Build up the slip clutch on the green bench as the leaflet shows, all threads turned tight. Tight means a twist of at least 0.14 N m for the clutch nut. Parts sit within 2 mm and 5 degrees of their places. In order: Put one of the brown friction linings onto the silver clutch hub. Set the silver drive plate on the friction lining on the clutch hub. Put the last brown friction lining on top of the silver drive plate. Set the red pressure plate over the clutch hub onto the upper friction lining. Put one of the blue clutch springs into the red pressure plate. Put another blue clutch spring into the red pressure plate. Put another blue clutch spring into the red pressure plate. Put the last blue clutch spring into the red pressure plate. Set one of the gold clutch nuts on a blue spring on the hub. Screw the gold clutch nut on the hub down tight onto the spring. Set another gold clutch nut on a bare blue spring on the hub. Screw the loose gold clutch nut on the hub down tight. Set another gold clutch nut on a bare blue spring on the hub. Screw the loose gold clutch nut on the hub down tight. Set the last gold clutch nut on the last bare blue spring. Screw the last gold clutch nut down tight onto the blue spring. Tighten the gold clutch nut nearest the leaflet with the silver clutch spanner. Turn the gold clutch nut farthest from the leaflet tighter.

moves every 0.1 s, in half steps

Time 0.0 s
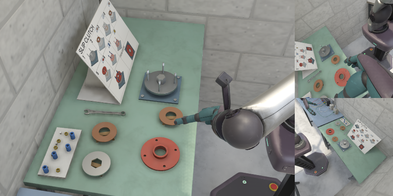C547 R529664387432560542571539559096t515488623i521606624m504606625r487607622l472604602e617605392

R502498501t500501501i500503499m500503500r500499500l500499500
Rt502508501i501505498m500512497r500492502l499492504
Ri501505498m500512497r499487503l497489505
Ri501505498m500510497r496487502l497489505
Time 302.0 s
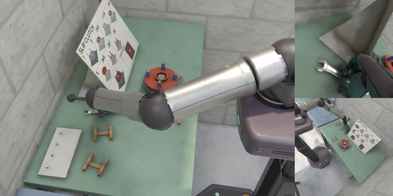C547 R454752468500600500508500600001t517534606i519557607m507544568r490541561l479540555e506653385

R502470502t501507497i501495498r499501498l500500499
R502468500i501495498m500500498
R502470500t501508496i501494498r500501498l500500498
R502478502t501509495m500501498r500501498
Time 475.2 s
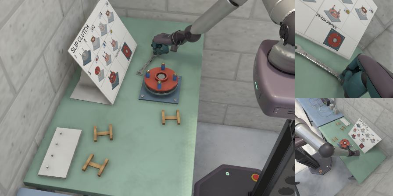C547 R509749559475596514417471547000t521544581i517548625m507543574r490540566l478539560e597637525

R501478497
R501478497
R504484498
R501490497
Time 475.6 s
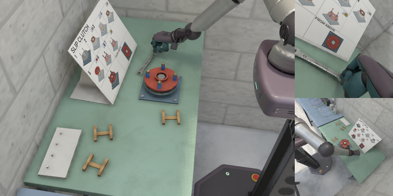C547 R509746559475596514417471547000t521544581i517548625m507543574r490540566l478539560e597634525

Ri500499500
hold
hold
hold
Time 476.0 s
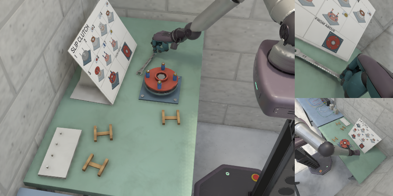C547 R509746559475596514417471547000t521544581i517547624m507543574r490540566l478539560e597634525

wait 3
Rm499498500
Rm499501502
Rm499501502
Rm500501502
Rm500501502
Rm500501502
Rm500501502
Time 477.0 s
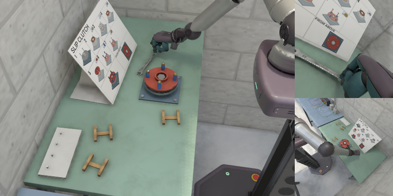C547 R509746559475596514417471547000t521544581i517547624m506544578r490540566l478539560e597634525

Rm500501502
Rm500501502
Rm500501502
Rm500501502
Rm500501502
Rm500501502
Rm500501502
Rm500500502
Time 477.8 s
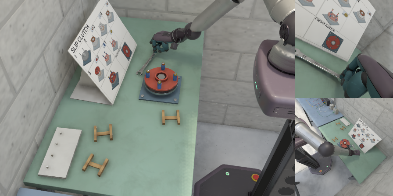C547 R509746559475596514417471547000t521544581i517547624m506546583r490540566l478539560e597634525

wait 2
R505500506507498497500m500500501
R508504514513496494500
R508506518518494492500m500500501
R509506520518494492500m500500501
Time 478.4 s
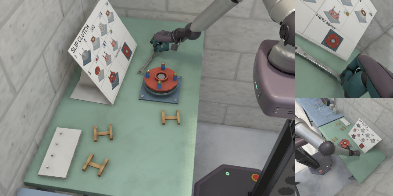C547 R510746561477595519415471544000t521544581i517547624m506546584r490540566l478539560e595633525

R507506521518494492500
R510506522517496490500
R509506520519494489500m500499501
R509506520519494489500
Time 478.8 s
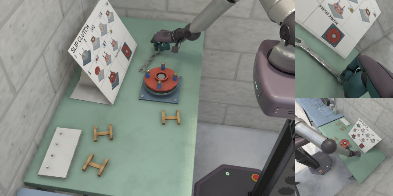C547 R511748565481594527412471539000t521544581i517547624m506546585r490540566l478539560e590632524

R507502521519494489500
R507500521517494490500m500500501
R509498520517496490500
R508498518517494490500m500500501
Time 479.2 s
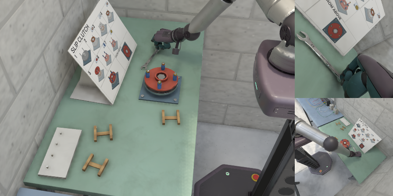C547 R512749570486592537409473532000t521544581i517547624m506545586r490540566l478539560e586632523

R508498512519494489500m500500501
R504498505519494489500m500500501
R501498497519496489500m500500501
R500500496517496490500m500500501
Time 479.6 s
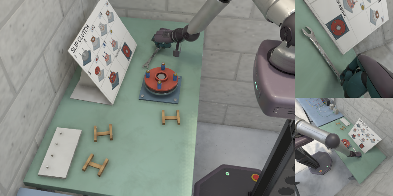C547 R513748572490588547406476526000t521544581i517547624m506545587r490540566l478539560e580630521

R500500496512498492500m500500501
Rm500500501
Rm500500501
hold
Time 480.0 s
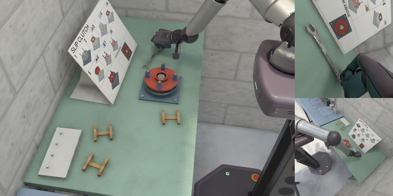C547 R513749572493586551405478524000t521544581i517547624m506545589r490540566l478539560e576630520

Rm500500501
hold
Rm500500501
hold
Rm500500501
hold
hold
Rm500500501
hold
hold
Rm500500501
hold
hold
Rm500500501
hold
hold
Rm500500501
hold
hold
Rm500500501
hold
hold
Rm500500501
hold
hold
Rm500500501
hold
hold
Rm500500501
hold
hold
Rm500500501
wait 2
Rm500500501
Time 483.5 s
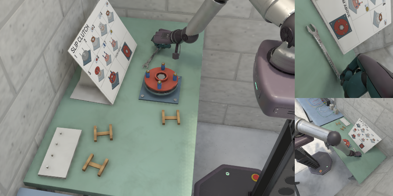C547 R513749572493586551405478524000t521544581i517547624m506545597r490540566l478539560e576630520

R502496499495500502500
R502492499485500505500e537504514
R503490501477502506500m500500501
R504488505471504509500
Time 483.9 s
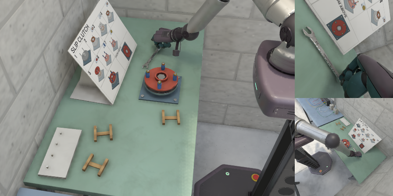C547 R513748572491590543406478527000t521544581i517547624m506545598r490540566l478539560e581630521

R504488505469504510500m500500501
R503490503469504510500m500500501
R503490503469502510500
R501492502467502510500m500500501
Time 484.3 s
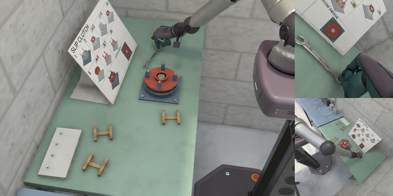C547 R513747571487596526408478532000t521544581i517547624m506545599r490540566l478539560e594634524

R502490505470504511500m500500501
R507488510470506511500
R509486509476504509500m500500501
R506490504485502507500m500500501
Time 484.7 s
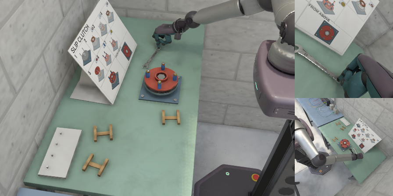C547 R513746572482598511410479538000t521544581i517547624m506545601r490540566l478539560e614655522

Rm500500501
Rm500500501
Rm500500501
R501498497m500500501
Rm500500501
Rt500500507i499509502m500499499
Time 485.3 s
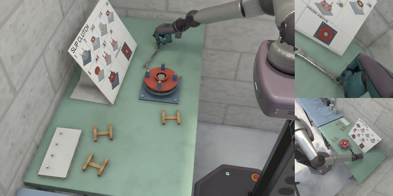C547 R514746572481598509410479539000t521544581i517547624m506545602r490540566l478539560e616658521

Rt498492529i498525505m501497492
Rt495467542i497545502m501496482
Rt495449535i499543499m501500476
Rt496454516m500501480l501500500
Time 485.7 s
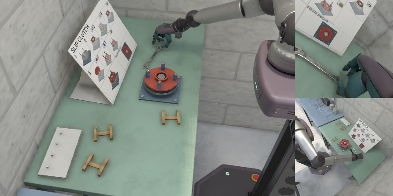C547 R514746572481598509410479539031t517517623i515585628m507542585r490540566l478539560e616658521

Rt498472501i500519496
Rt499488498i500511497
hold
hold
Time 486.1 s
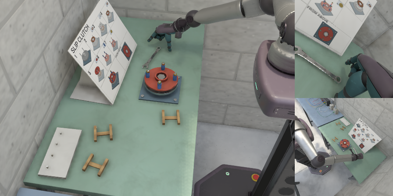C547 R514746572481598509410479539070t515488623i515604624m506543574r490540566l479539560e616658521

R496498491499500498500t500509501i500492501
R493498484498502496500t500516502i500488502
R487498477498502495500i500487500
R487496477498502495500i500488493
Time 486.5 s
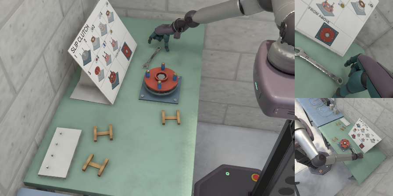C547 R512746570482598508410481539053t515500624i515593626m506543574r490540566l479539560e614654523

R487498475498502495500t500503500i500489488
R489498476498504495500i501489483
R488500475498502495500t500499497i501490488
R489500476498502495500t501504493i502490494
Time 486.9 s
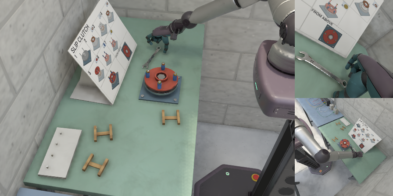C547 R510746567486599507410484541041t515504625i516577609m506543574r490540566l479539560e606644525

R488500475498502495500t501510486i501490499
R487500477498502495500t501511483
R487502477498502495500t500510487i500495500
R489502476498502495500t500509494i500496500
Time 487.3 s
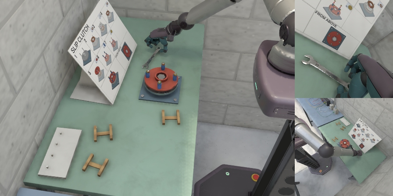C547 R508746563489599505410488542024t516516608i517567608m506543574r490540566l479539560e597636525

R489502476498502496500t501511498
R489502476498502496500t500503500i500498499l500500499e434458486
R489506476498502496500t500504498i501493497m500500498r500501498l500501498e433468484
R488504479t500502500i500499500m500501500r500501500l501500500e440472484
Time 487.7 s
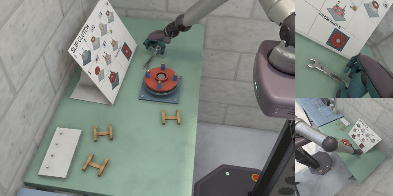C547 R506747560491599504410490543014t517524606i518565607m507543574r490540566l478539560e586630523

R490506478500502496500t501503500i500501501m500500501l501500500e447482485
R490504478t501504501r500500501e454486486
R490508478498502496500t501503499i501497499m499500500r500500499e458492486
R489506481498502496500t501502500i500501500m499500500r500500501e465490485
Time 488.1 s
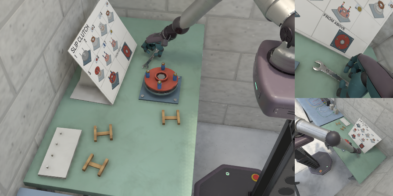C547 R504749556493600504411492544009t517529606i518564608m506543574r490540566l479539559e578627520

R493504485t500501500
Rr500500501
hold
Rm501500500
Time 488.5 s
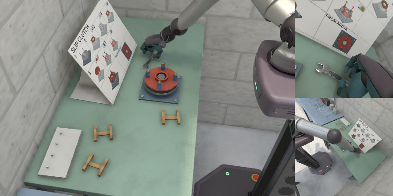C547 R503749554494600503411494545009t518530606i518565608m506543574r490540566l479539559e575626519

hold
R501498497
R501502497t500502500i500498500r500500499
R501510497500502500500t500504499i500496499m500500498r500500498l500500499
R502516499t500501500i500499500m499500500r500500499l500500501
R502516499t500503499i500497499m500500499r500500499l500500499
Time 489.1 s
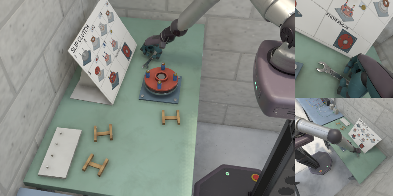C547 R503751554495600503411494546005t518532606i518562607m506543573r490540565l479539559e574627519

R502514499t500498501i500501501m500500501r500500501l500500501
R501512497
R501510497t500498501
R501508497
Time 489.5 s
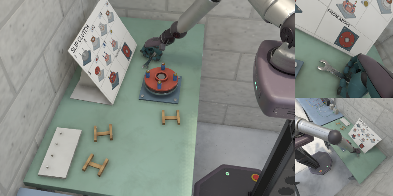C547 R503754554495600503411494546007t518531607i518563608m506543574r490540566l478539560e574630519

R501506497
hold
hold
hold
R501502497499500498500t500505500i500495499
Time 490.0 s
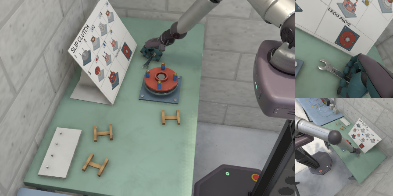C547 R503754554495600503411494546007t517531606i518563608m506543574r490540566l478539560e574630519

R502500499498500496500i500495500
Ri500495500
R502500499t500498500i500499500
Rt500500499i500498499m500500499r500500499l500500499
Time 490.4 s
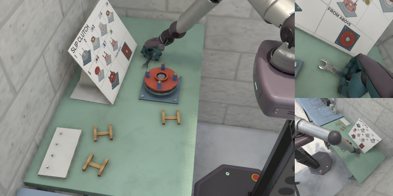C547 R503754554496600502411495546001t517535606i518559608m506543574r490540566l478539560e574631519

Rt501502498i501497498m500500497r500500497l501500497
hold
Rt500503499i500497499m500500497r500500497
Ri500497499m500500497r500500497l501500497
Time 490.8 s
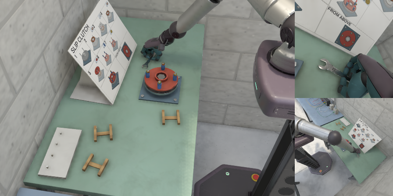C547 R503754554496600502411496546001t518534605i519559607m507543571r490540563l479539557e574631519

Rm500500497
Rt500503499m500500497r500500497
Rr500501498l500501499
hold
Rm500501498l500501499
hold
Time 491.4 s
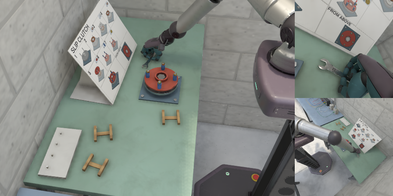C547 R503754554496600502411496546001t518535605i518559607m507544567r490541559l479540554e574631519

Rr500501499l500501499
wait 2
R501496497
R501494497
R501490497
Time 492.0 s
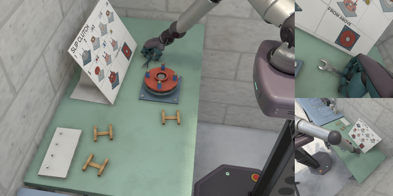C547 R503754554496600502411496546001t517535605i518559608m507544565r490542559l479541553e574631519

R501486497
R501480497500500500500
R501476497t501504499i501496499r499501499
R502476499i501496498m500500499r499501498l500500499
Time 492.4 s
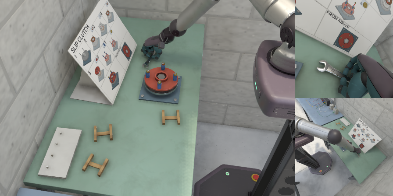C547 R503752554496600502411496546001t517534606i518558607m507544565r490542558l479541553e574628519

R502478499i501496498m500501498
R502478499t500505497r500501498l500501498
R499478498i500496499
R501484497
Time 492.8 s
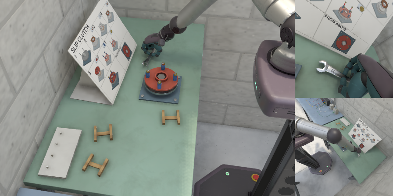C547 R503748554496600502411496546001t517534606i519557607m507545563r490543556l478542551e575625519

hold
hold
hold
hold
R494486492500490496500
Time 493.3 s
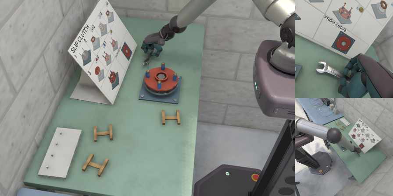C547 R503747554497600502411496546002t517534606i519557607m507545563r490543556l478542551e575624519

R487472486499482494500
R483460486500474491500
R482456484499472489500
R479454483499470489500
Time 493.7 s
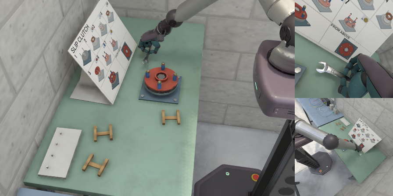C547 R500741552502600502405502532002t517534606i519557607m507545563r490543556l478542551e585628522

R477454480498470490500
R477460473498470490500t501506497i500497499m500500499
R478464471498470490500
R476472467499470489500
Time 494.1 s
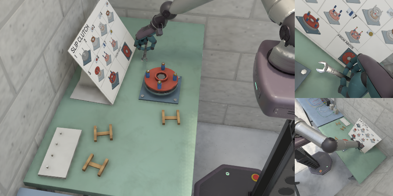C547 R496735548508600502401508515002t517534607i519557607m507545562r490543556l478542551e589631524

R478476466499470489500
R477482464499470489500
R477486460498470490500
R476488456498472490500
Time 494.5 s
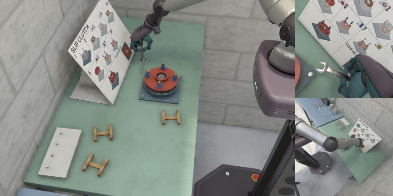C547 R493733543514599503401514499001t517534607i519557607m507545562r490543556l478542551e586633523

R475490454498472490500e470516492
R476490452499472489500
R477492454499470489500
R478492457499470489500
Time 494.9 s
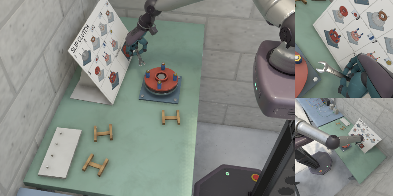C547 R488731534520598505404520480001t517534607i519557607m507545562r490543556l478542551e581635521

R481494458499470489500
R483494464499472489500
R488494464499472489500
R493496466498474492500
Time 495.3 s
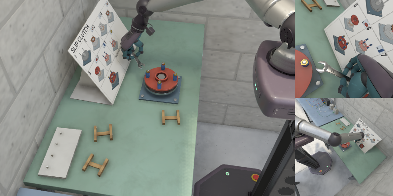C547 R485730528525596509410526464001t517534607i519557608m507545562r490543556l478542551e575636519

R500498461498478492500
R505500467499482494500t502507496i500498499
R509500476499486494500
R509500487
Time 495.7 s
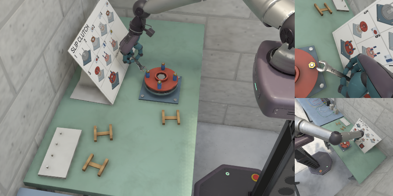C547 R486731524528595511416529455001t518535606i518558608m507545562r490543556l478542551e572636518

hold
R505498496500498500500
hold
hold
hold
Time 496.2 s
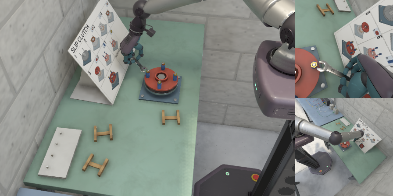C547 R486731523528595511416530454001t518535606i518558608m507545562r490543556l478542551e572636518

R502498499497500503500
R504498498494500507500
R505498498492500510500
R505498498492500510500
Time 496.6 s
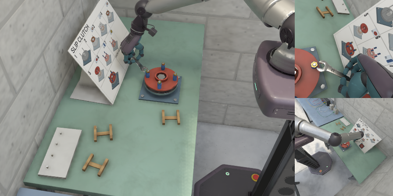C547 R486731523524597508415525453001t518535606i518558608m507545562r490543556l478542551e574637519

R505498498
R504498498497500503500
hold
hold
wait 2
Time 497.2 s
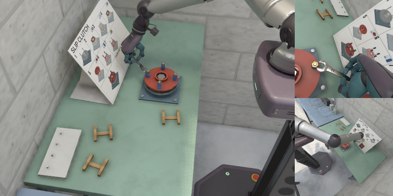C547 R487731523522597506415522452001t518535606i518558608m507545562r490543556l478542551e576638520

hold
R503496497
R505496496
R505496496
R506496495
R506498493
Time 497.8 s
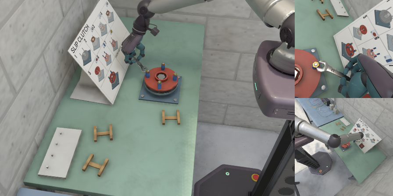C547 R487731523522597506415522452001t518535606i518558608m507545562r490543556l478542551e577638520

R506498493e507504501
R506498493
R508498494
R508498494
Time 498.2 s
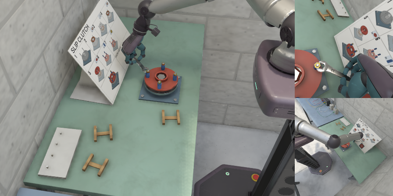C547 R488731522522597506415522452001t518535606i518558608m507545562r490543556l478542551e578638520

hold
R506498493
R506498493
R506498493
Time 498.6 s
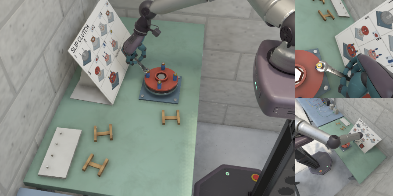C547 R489731521522597506415522452001t518535606i518558608m507545562r490543556l478542551e579638520

hold
hold
hold
R503498497
R505498496
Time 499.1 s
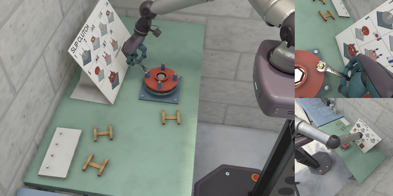C547 R489731521522597506415522452001t518535606i518558608m507545562r490543556l478542551e579637521

R506498499500504500500
R507496501500510500500
R510496502500514500500
R510498502500514500500
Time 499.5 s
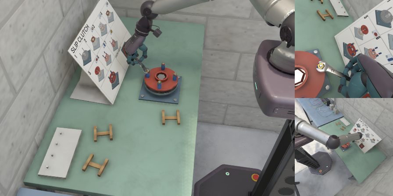C547 R490731521522597505413522456001t518535606i518558608m507545562r490543556l478542551e580636521

R511500504500514500500
R510500502500514500500
R510498502500514500500
R510496502501514502500
